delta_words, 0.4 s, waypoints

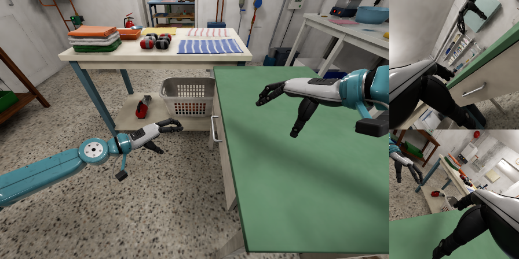R 210 250 291, -15 97 21, -55 -26 79, 96, tips 15 -12 123, 21 102 126, 4 106 126. L -87 405 343, 58 72 38, -60 69 -40, 96, tips 15 12 123, 21 -104 125, 4 -106 126. Base. Head 0 46. Camera 1217, 0 72 70, 100 0 0

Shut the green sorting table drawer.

done
